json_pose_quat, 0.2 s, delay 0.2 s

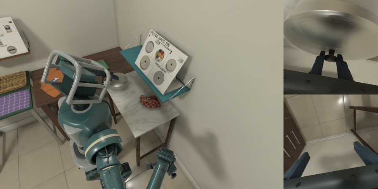R 302 -388 204, 17 0 -99, 0 100 0, 110. L 406 543 93, 75 1 -67, 0 100 1, 29. Base. Camera 46 -544 1084, 34 58 -74, 86 -51 1
{"right": {"position": [0.302, -0.388, 0.204], "rotation": [0.085, -0.002, 0.996, 0.002], "gripper": 0.110}, "left": {"position": [0.406, 0.543, 0.093], "rotation": [0.408, 0.002, 0.913, 0.006], "gripper": 0.029}, "base": [0.000, 0.000, 0.000]}

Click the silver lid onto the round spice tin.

{"left": {"position": [0.406, 0.542, 0.089], "rotation": [0.407, 0.001, 0.913, 0.005], "gripper": 0.000}}
